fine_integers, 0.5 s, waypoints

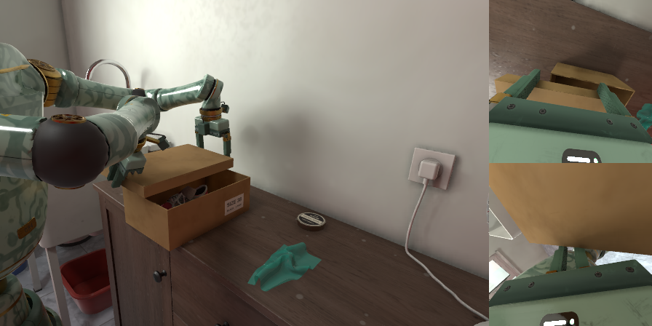R 300 131 146, -44 28 -85, 60 -61 -51, 15. L 532 369 146, 6 7 -100, 75 -66 -1, 110. Camera 603 -605 450, 3 95 -32, 100 -2 3
30034,13097,14592,-24440,-10491,4240,1452,53229,36901,14562,-28214,-12711,-1282,11000

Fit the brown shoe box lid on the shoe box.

36132,10265,14543,-24462,-10395,4120,1425,58787,33236,14441,-28325,-12695,-1205,11000
